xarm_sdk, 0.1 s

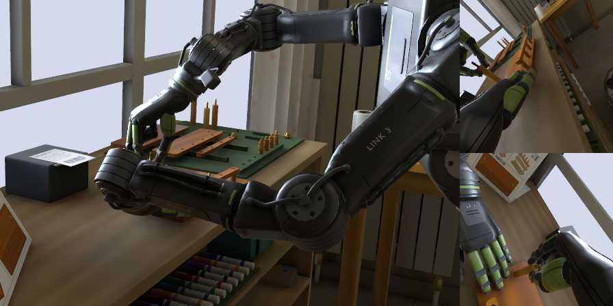R 511 -61 96, 0 0 -100, 97 23 0, 5, tips 11 36 124, 24 58 126, 6 55 125, -10 43 56, -22 42 51. L 482 55 -23, -4 -21 -98, 22 95 -22, 30, tips 56 -104 74, 27 -143 97, 5 -155 100, -18 -144 98, -39 -121 87. Base. Camera 372 1247 469, 0 -97 -26, -100 -1 6
right.set_servo_cartesian([511.3, -60.8, 95.9, -179.9, 0.2, 103.3])
right.set_gripper_position(44)
right.move_thumb(11.5, 36.3, 124.1)
right.move_index(23.9, 57.7, 126.1)
right.move_middle(6.3, 54.9, 124.7)
right.move_ring(-10.0, 42.9, 55.8)
right.move_little(-21.9, 42.0, 50.7)
left.set_servo_cartesian([482.1, 54.6, -22.9, -167.5, 0.7, 166.8])
left.set_gripper_position(263)
left.move_thumb(55.6, -103.8, 74.5)
left.move_index(26.9, -142.5, 96.7)
left.move_middle(4.6, -154.6, 100.5)
left.move_ring(-17.6, -144.0, 97.8)
left.move_little(-39.5, -121.3, 87.4)
base.move(0.0, 0.0, 0.0)

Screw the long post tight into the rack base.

right.set_servo_cartesian([511.7, -60.3, 94.9, -179.8, 0.2, 93.8])
right.set_gripper_position(0)
right.move_thumb(18.5, 58.3, 116.1)
right.move_index(21.8, 44.1, 121.2)
right.move_middle(5.3, 47.9, 121.7)
right.move_ring(-10.2, 43.2, 55.7)
right.move_little(-21.2, 41.2, 51.4)
left.set_servo_cartesian([480.8, 58.1, -33.4, -171.0, -0.2, 166.9])
left.set_gripper_position(126)
left.move_thumb(55.7, -103.8, 75.0)
left.move_index(26.8, -137.7, 101.2)
left.move_middle(3.5, -140.6, 113.7)
left.move_ring(-16.8, -140.5, 101.9)
left.move_little(-39.9, -123.0, 85.0)
base.move(0.0, 0.1, 0.0)
